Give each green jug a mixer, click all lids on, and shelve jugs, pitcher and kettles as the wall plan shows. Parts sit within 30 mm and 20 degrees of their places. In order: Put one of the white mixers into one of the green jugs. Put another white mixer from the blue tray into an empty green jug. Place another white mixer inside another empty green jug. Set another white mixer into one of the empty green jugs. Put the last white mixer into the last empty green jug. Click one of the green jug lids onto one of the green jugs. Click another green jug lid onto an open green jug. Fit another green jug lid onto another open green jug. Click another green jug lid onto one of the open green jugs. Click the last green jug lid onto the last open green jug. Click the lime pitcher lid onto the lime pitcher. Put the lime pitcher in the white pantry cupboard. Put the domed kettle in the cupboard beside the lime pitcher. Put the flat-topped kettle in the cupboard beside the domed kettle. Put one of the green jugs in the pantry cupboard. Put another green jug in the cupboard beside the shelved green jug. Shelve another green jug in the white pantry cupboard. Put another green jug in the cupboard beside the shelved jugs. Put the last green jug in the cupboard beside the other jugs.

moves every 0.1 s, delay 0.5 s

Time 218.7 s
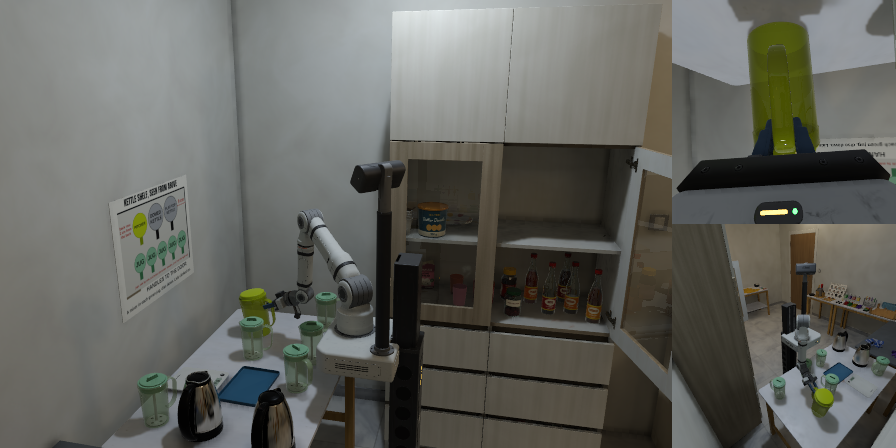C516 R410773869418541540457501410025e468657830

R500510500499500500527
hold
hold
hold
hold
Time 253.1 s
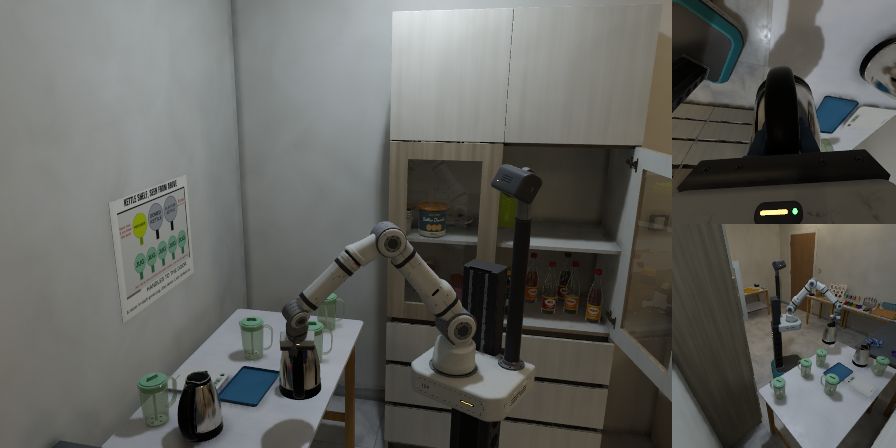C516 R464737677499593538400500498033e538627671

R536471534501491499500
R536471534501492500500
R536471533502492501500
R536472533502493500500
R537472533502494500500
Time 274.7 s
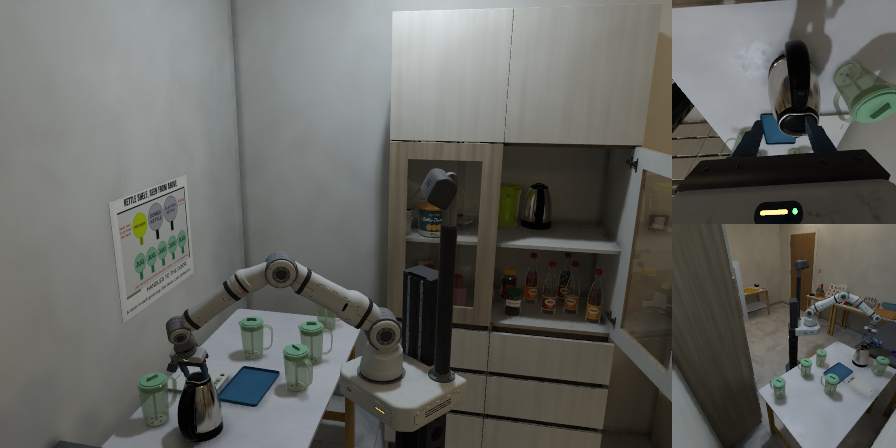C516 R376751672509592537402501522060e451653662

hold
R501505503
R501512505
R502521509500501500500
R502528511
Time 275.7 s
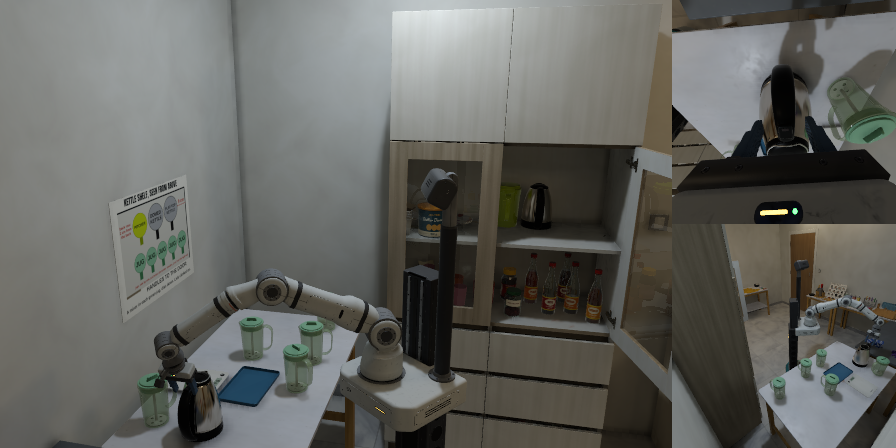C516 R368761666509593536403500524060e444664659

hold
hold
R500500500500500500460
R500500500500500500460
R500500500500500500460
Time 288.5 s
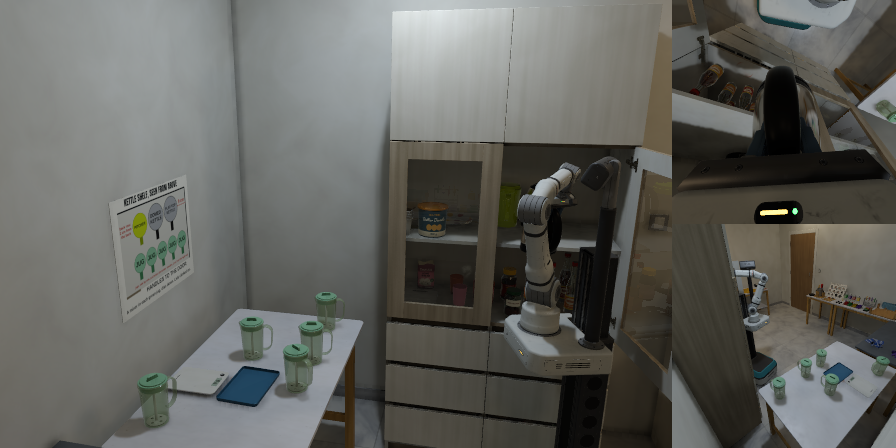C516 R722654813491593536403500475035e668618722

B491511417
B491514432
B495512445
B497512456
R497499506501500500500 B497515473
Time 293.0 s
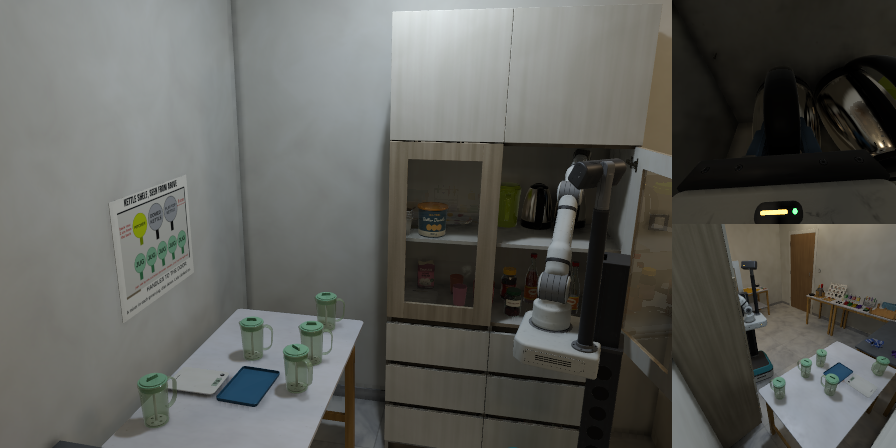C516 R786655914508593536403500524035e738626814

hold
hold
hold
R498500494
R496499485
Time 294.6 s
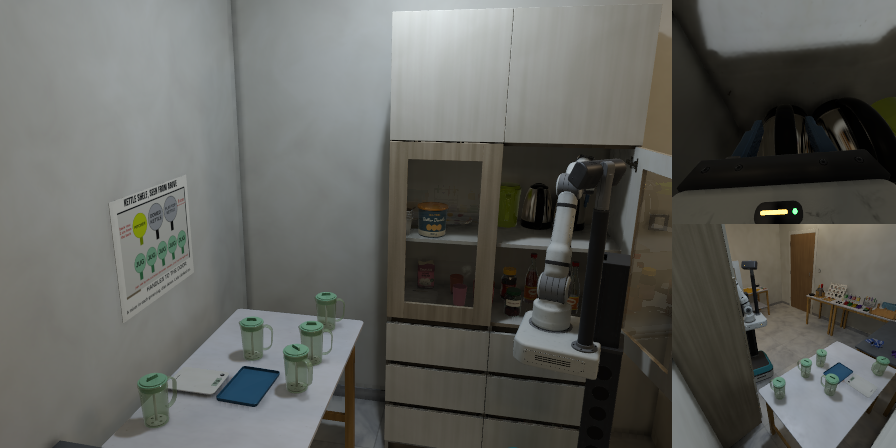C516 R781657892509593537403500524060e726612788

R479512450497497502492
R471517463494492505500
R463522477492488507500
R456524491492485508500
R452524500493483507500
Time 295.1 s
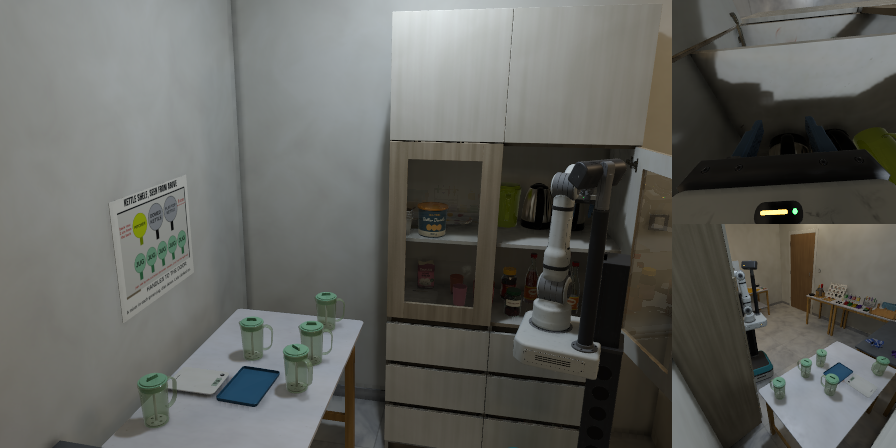C516 R774662864509593537403500524060e711608765

R449523503494483506500
R448524503496483505500
R447523501498483505500
R447523499500483504500
R447523498501483504500
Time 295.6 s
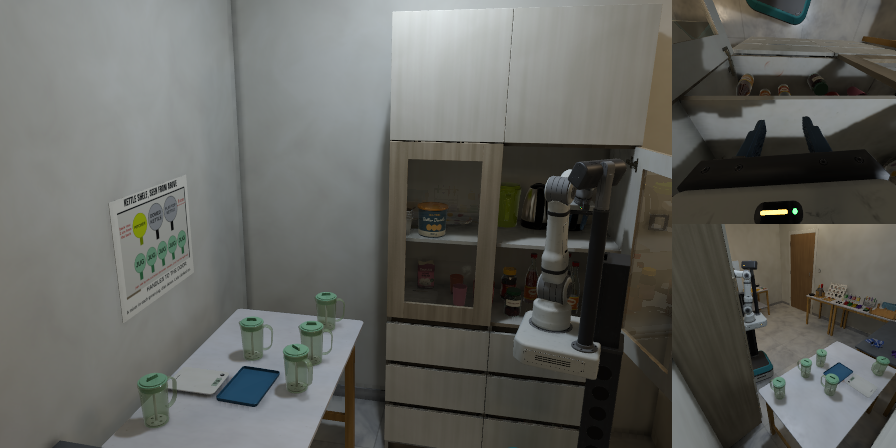C516 R757672844496596529401493509052e702608753

R447523498502483504500
R447522498502483505500
R447522498503483505500
R446522498504483505500
R446522498505483505500
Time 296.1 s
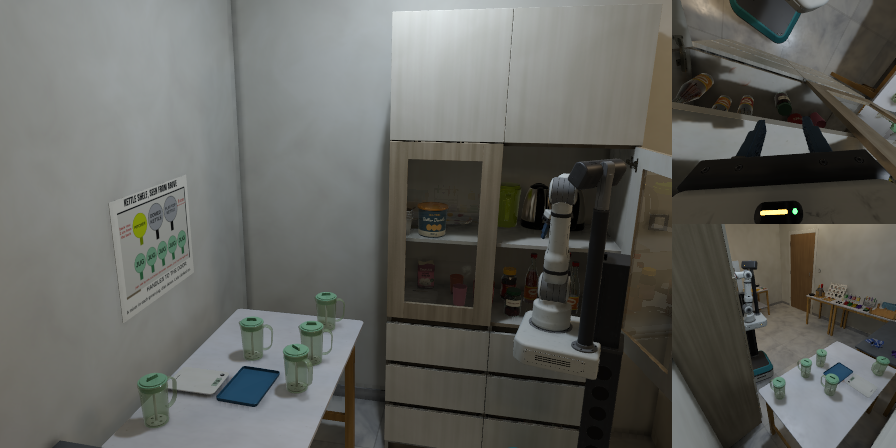C516 R730684845481596519403485480052e704609750

R447522499506483505500
R447522501507483505500
R447523501507483504500
R447523501507483504500
R448523502507484504500
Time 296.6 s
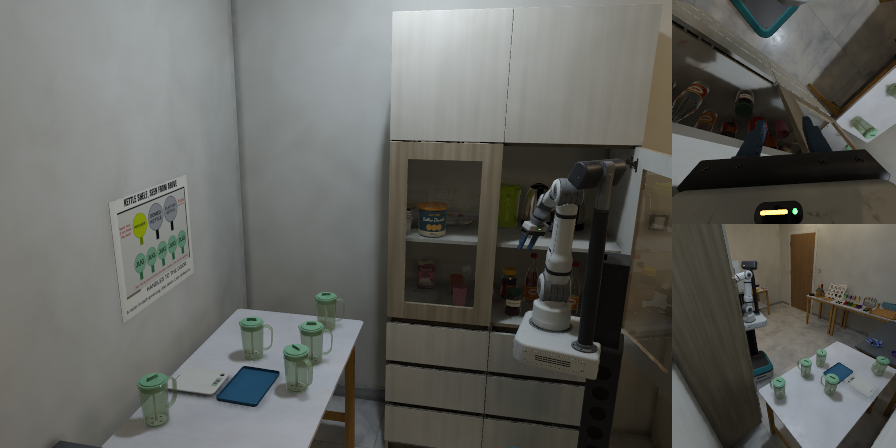C516 R702696844469594516415480451052e708609747

R448523503507484504500
R448524504508484503500
R447524505508483503500
R447524505507483503500
R448524507507484503500
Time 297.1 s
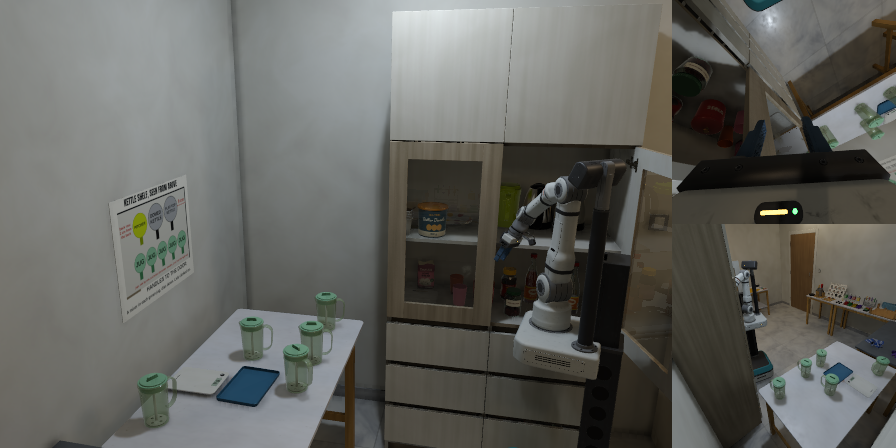C516 R675708844458590515435482426052e712608755

R449524509507484503500
R449524510506483503500
R453523512505484504500
R458521512505486504500
R469515510504490503500
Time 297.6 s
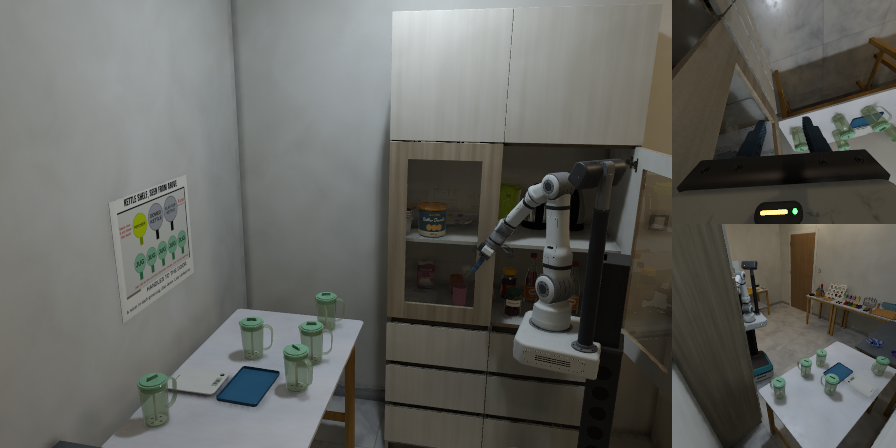C516 R648720845450586512460490409052e706608774

R480509508503493502500
R491504505
hold
hold
hold
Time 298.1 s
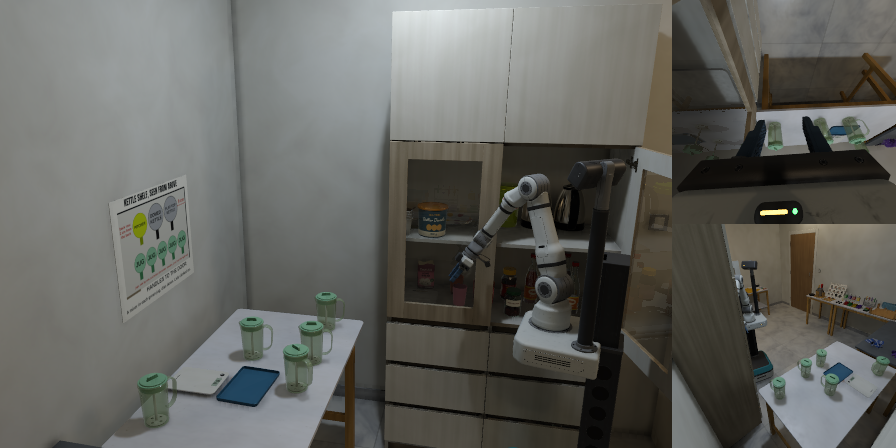C516 R623733850443582506487498401052e691614794

hold
B503500503
B506500505
B510500509
B513500513
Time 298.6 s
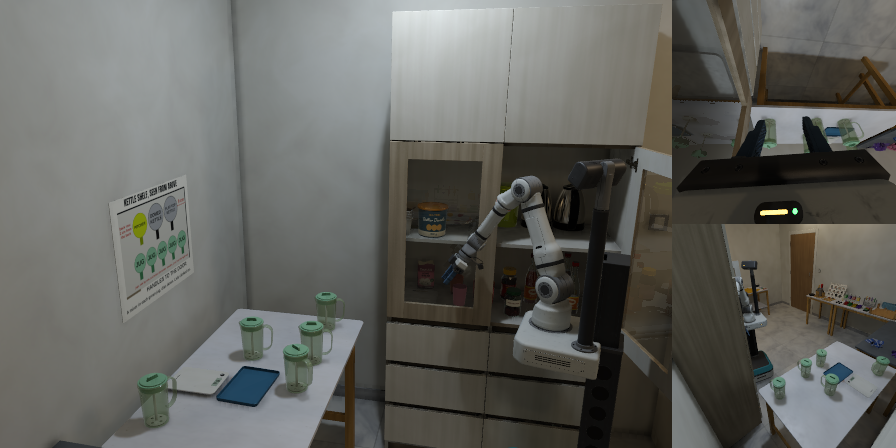C516 R618735852442581504494500400052e687617798

B517500516
B520501519
B523501522
R499500499 B526501525
R499500499 B530501528
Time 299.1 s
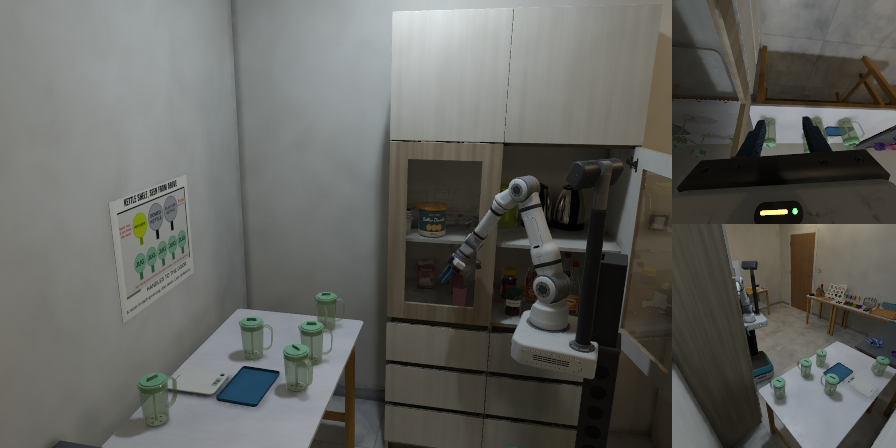C516 R615735852441581504494500400052e684617799

B533502530
B536502533
B538502535
B540503536
B542503538
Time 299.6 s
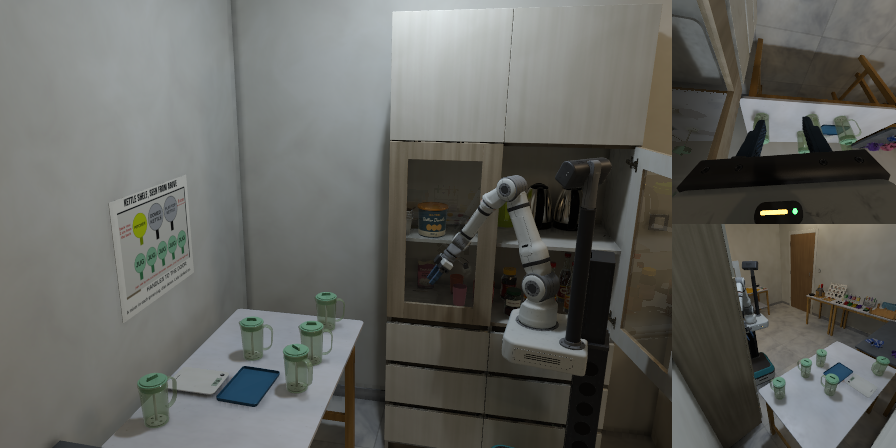C516 R601735851441581501499500400052e673617802

B545504539
B547504538
B548505539
B550505538
B552506537
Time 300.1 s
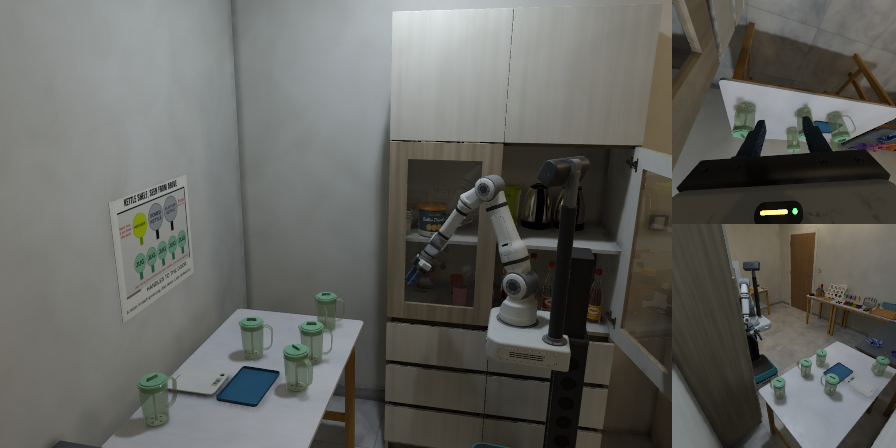C516 R572735845442581494511500401052e652617805

B553506536
B554506538
B555507539
B556508540
B556508541
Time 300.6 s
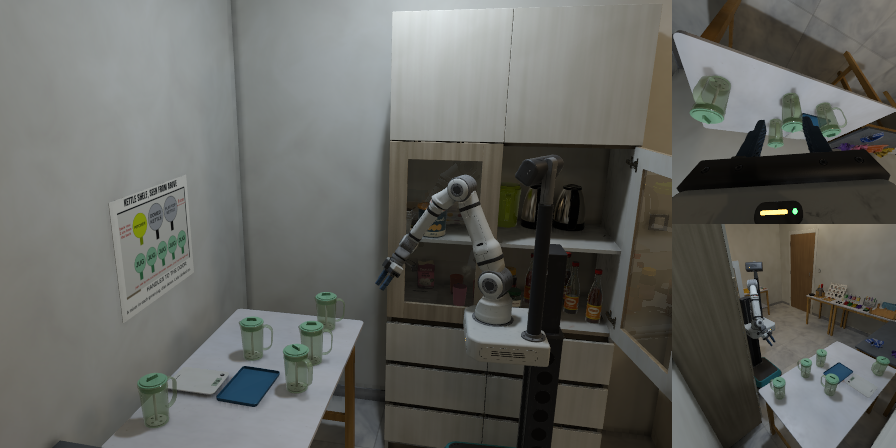C516 R538735833443581486525500403052e623617804

B557509541
B557510541
B557510540
B556510540
B556511539
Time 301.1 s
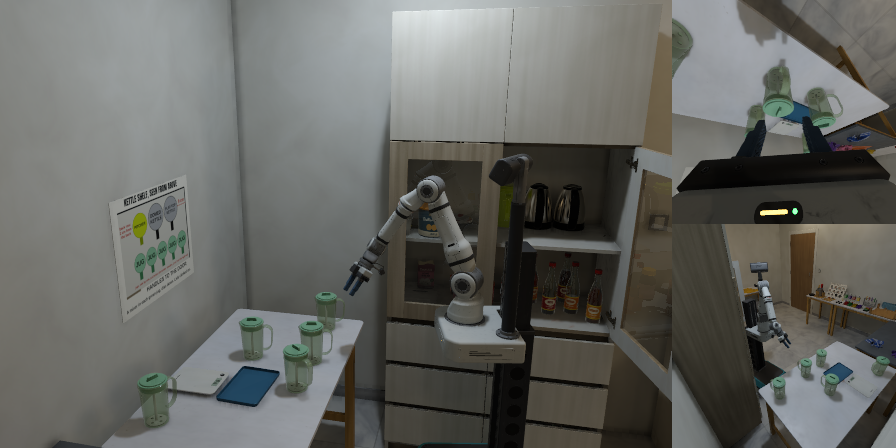C516 R503735817446581478539500408052e592617801

B556512538
B556512538
B555512536
B553513535
B552513534
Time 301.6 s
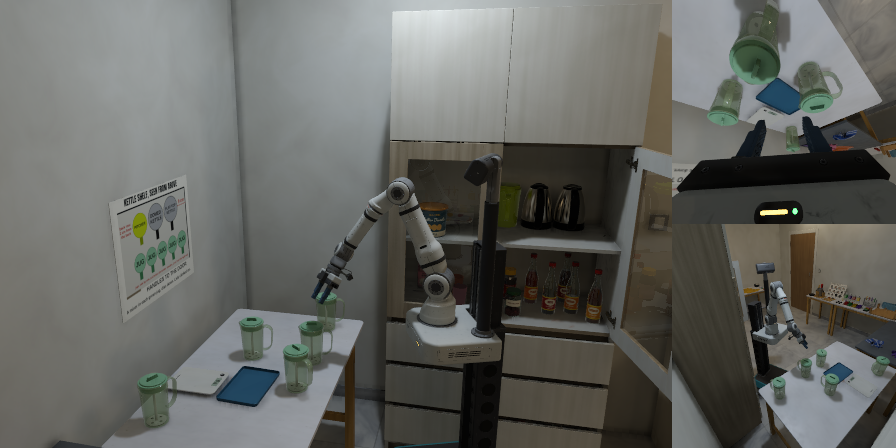C516 R470735794450581469553500415052e560617792

B551514532
B549515531
B547515529
B545515526
B543515523
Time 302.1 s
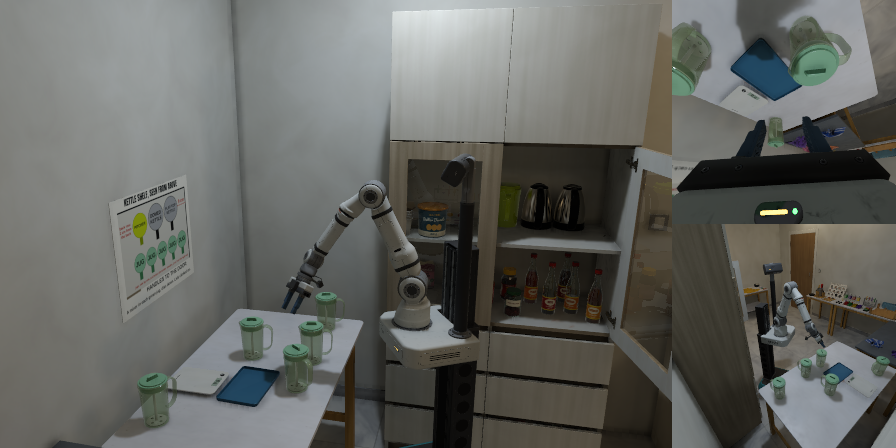C516 R442735769455581462564500423052e531617779

B539516521
B536516518
R501499502 B533516515
B530517512
R500500500 B526517509
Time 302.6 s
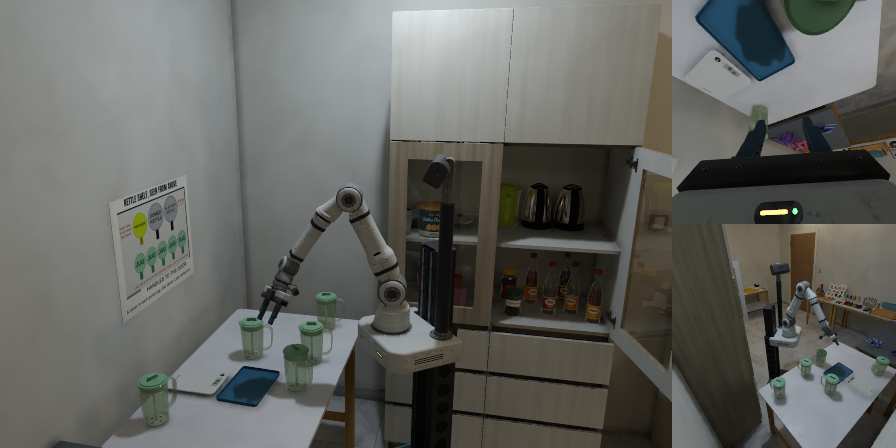C516 R422735744460581457573500432052e508617765

B523517505
B519518502
B516518499
B512518495
B508518492
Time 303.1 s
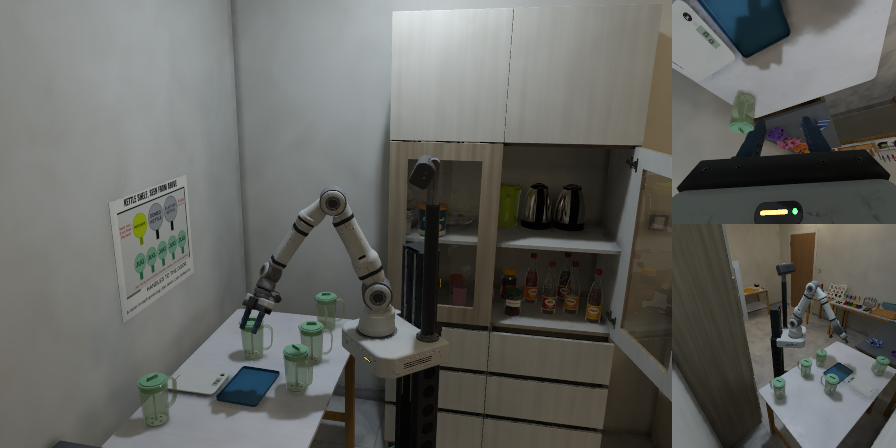C516 R410735727464581454579500439052e493617753

B505519491
hold
hold
hold
hold
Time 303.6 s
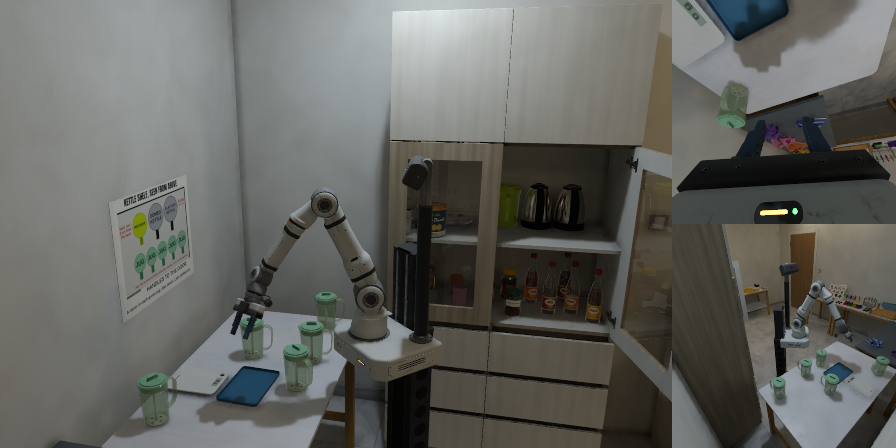C516 R404735716466581452582500442052e485617747

hold
hold
R499500500 B500500500
R495503501
R489507501
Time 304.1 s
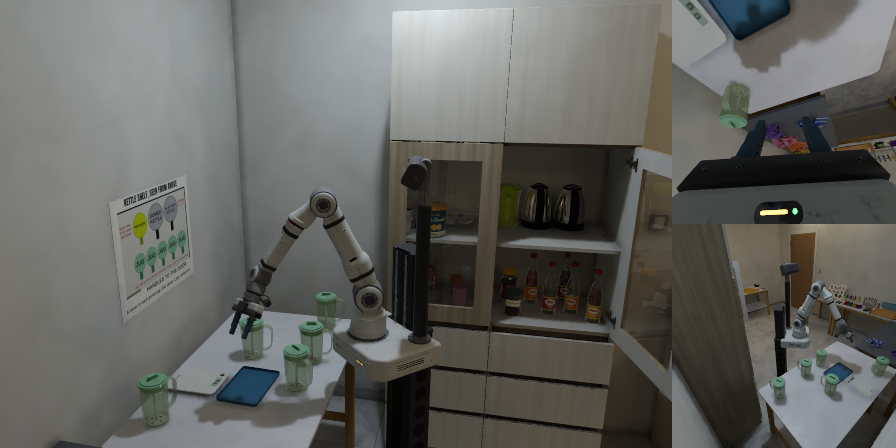C516 R402735716466581453581500442052e484617746

R477513502500500499500
R466519503
R458525504
R455527504
R453528504499501500500
R453528504
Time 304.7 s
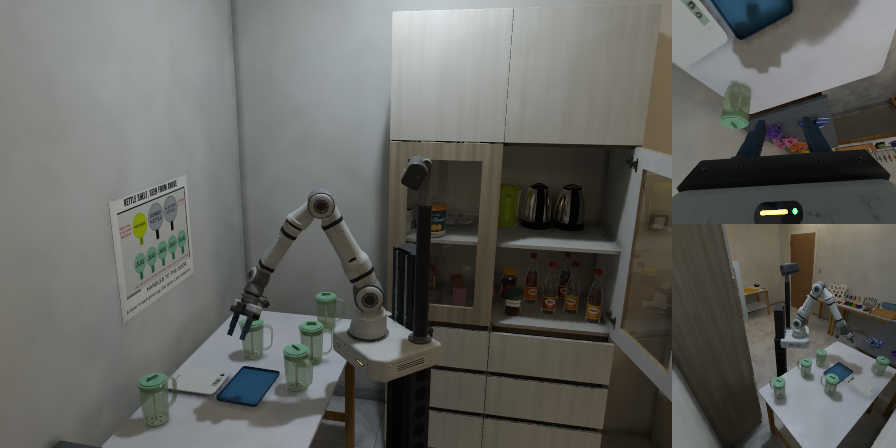C516 R399737717466581453581500442052e482618746

R453528504
R452528504500501501500
R452529504500502501500
R453529503501502501500
R457527502501502501500
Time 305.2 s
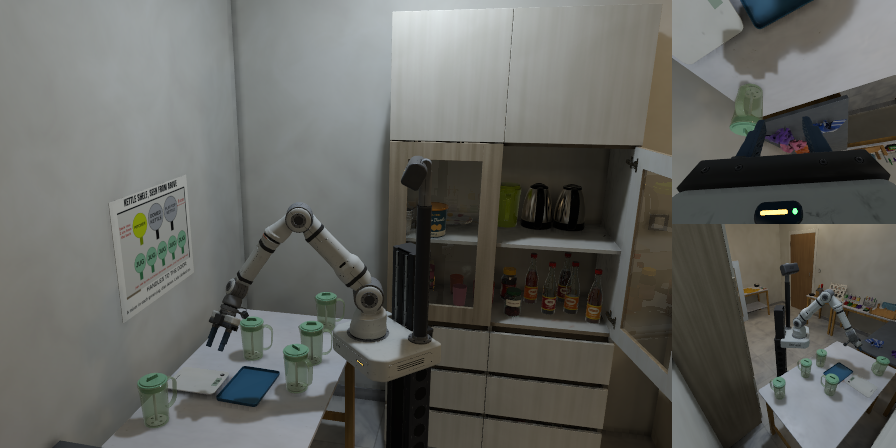C516 R378751719467581452581499441052e462631747

R462524500
R472517500500502501500
R483511499
R493504499
R498501500500500501500
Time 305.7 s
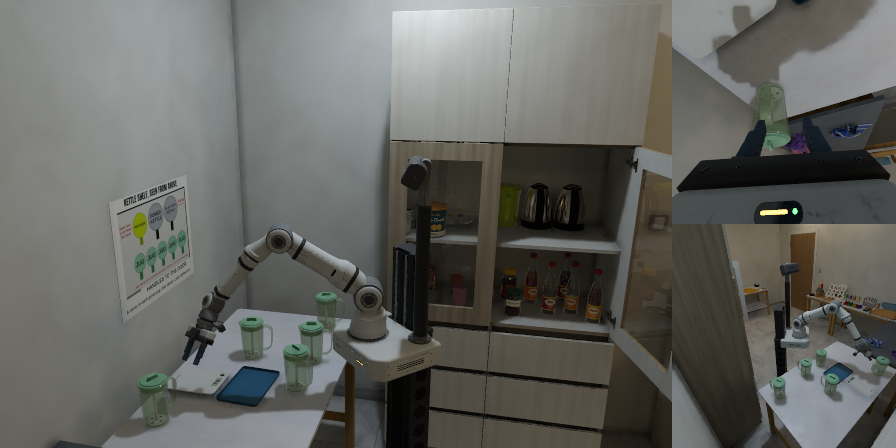C516 R353766721466581453580499440052e443651748

hold
hold
R498503497
R496508494
R492517490500499500500
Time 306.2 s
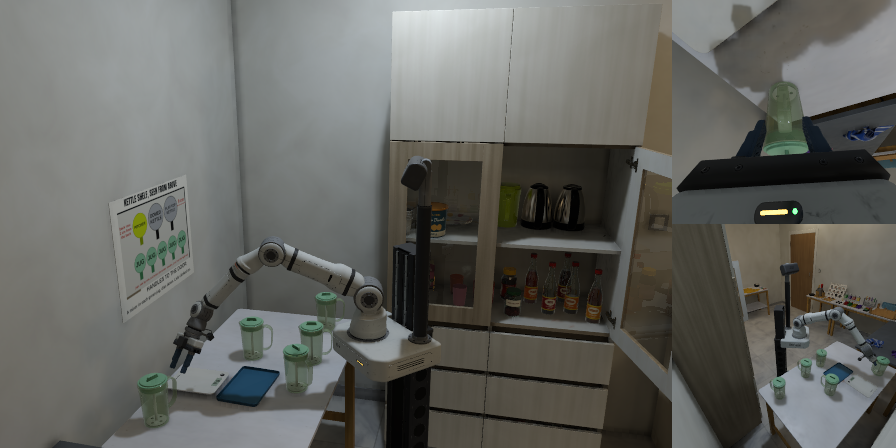C516 R343773721464581454579500439052e436664748

R489522487
R488526485500499500500
R489524485500499500500
R492519488
R494512493500499500500
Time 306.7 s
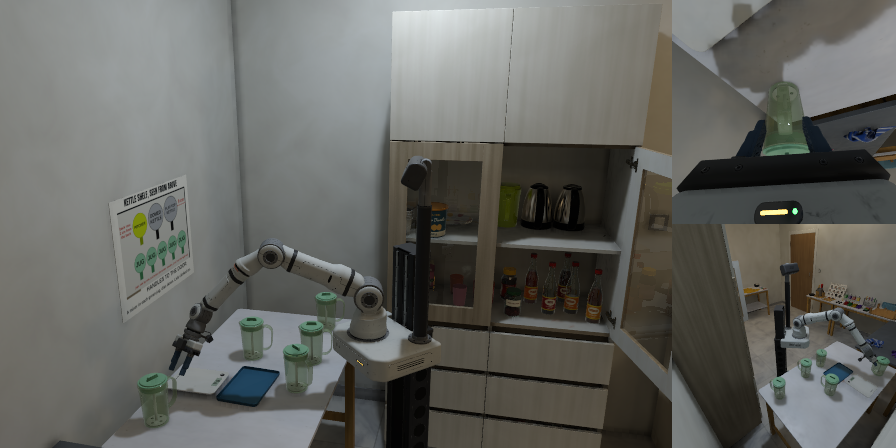C516 R342775719464581454579500439052e435666747

R497506497
hold
hold
R500499500500500501460
R500499500500500501460
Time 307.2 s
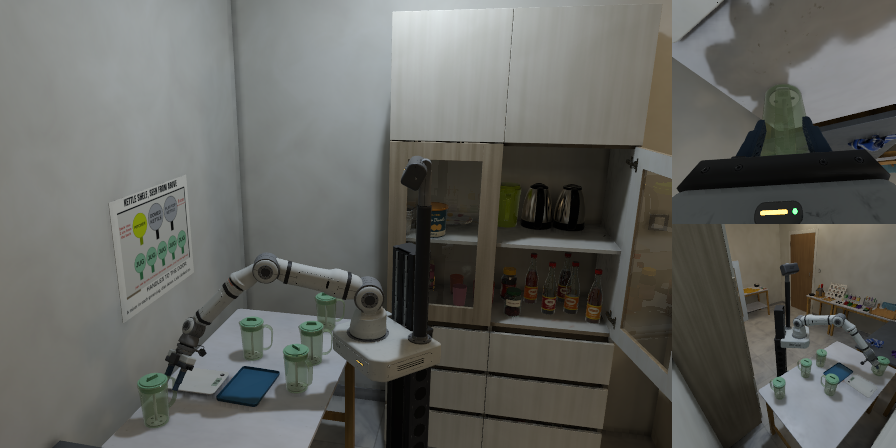C516 R337787712465581453580500440052e430679743

R500500500500500500460
R500500500500500500460
R500500500500500500460
hold
hold
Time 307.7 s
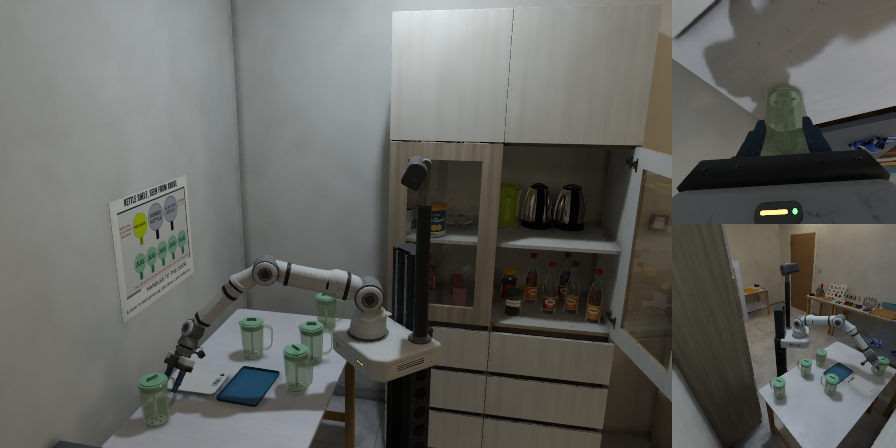C516 R336788712465581453581500441052e429681743

hold
hold
hold
R501493500
R501485501
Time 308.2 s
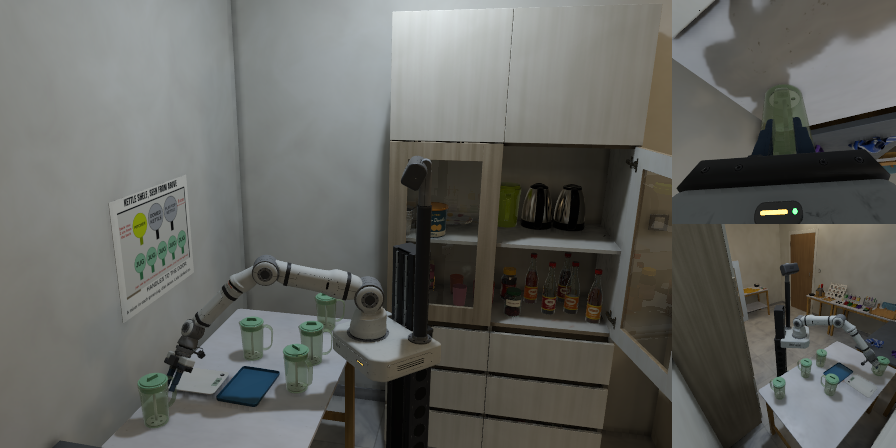C516 R336788712465581453581500441025e429681743

R503472502
R507462505499501500500
R515457512499503500500
R525458520500504500500
R532462525500504500500
R535466526500504500500
R534471525500505499500
R530475523500505499500
